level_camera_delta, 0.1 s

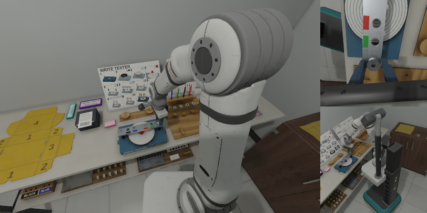R -5 564 411, 0 100 0, -41 0 91, 34. Base. Camera 1544, 0 74 68, 100 0 0

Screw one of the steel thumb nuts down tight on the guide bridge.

R500500500499439500500 B500500500
